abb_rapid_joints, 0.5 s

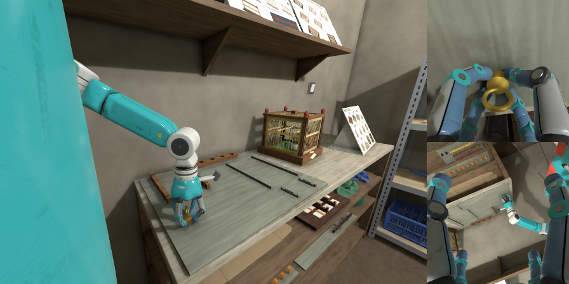R joints 62 63 -20 109 124 -97 -48, 368 -203 435, -15 62 -77, -39 68 62, 126, tips 0 -73 123, 72 0 123, 0 72 123, -72 0 123. L joints 18 83 -51 117 -113 63 -14, 295 437 25, -1 0 -100, 56 -83 0, 26, tips 0 19 123, 18 0 124, 0 -20 124, -20 0 124. Torso joints 512. Base. Head 55 16. Camera 130 77 354, 55 79 -28, 82 -57 0
T_ROB_R: MoveAbsJ [61.7,62.7,-20.1,108.7,124.1,-96.8,-48.5], vmax, fine, tool0;
T_ROB_R: g_MoveTo 126.1;
T_ROB_R: Set_thumb [0.0,-72.6,123.2];
T_ROB_R: Set_index [72.4,0.0,123.3];
T_ROB_R: Set_middle [0.0,72.4,123.3];
T_ROB_R: Set_ring [-72.4,0.0,123.3];
T_ROB_L: MoveAbsJ [17.9,82.8,-51.5,116.8,-113.0,62.8,-14.4], vmax, fine, tool0;
T_ROB_L: g_MoveTo 25.6;
T_ROB_L: Set_thumb [0.0,19.2,122.9];
T_ROB_L: Set_index [18.3,0.0,124.0];
T_ROB_L: Set_middle [0.0,-19.8,123.5];
T_ROB_L: Set_ring [-19.5,0.0,123.7];
Set_torso [512.4];
Set_base [0.0,0.0,0.0];
Set_head [55.0,16.1];

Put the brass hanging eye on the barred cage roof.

T_ROB_R: Set_thumb [0.0,-72.5,123.2];
T_ROB_R: Set_middle [0.0,72.3,123.3];
T_ROB_L: g_MoveTo 6.9;
T_ROB_L: Set_thumb [0.0,6.6,116.6];
T_ROB_L: Set_index [-2.9,0.0,112.7];
T_ROB_L: Set_middle [0.0,0.8,113.3];
T_ROB_L: Set_ring [1.3,0.0,113.4];
Set_base [-0.1,0.0,0.0];
